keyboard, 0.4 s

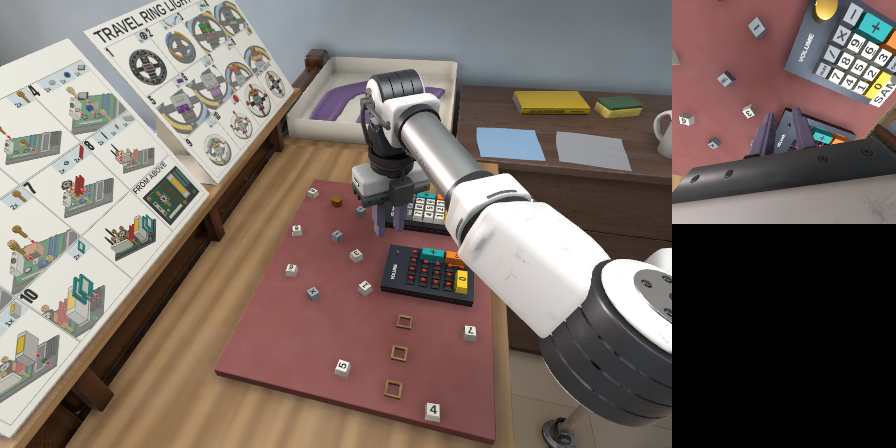R 65 444 485, 0 100 -1, 94 0 34, 24. Camera 1387, -4 67 74, 100 6 0

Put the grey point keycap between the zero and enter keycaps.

> a62 f8 w22 e43
